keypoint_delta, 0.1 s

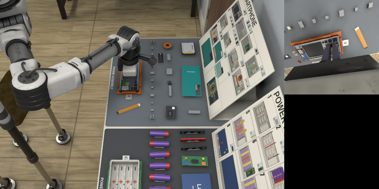R -74 901 764, 0 100 0, -2 -1 -100, 7. Base. Camera 936, -3 79 61, 100 4 0

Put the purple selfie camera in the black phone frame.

R499502501500499495500499504 B500500500
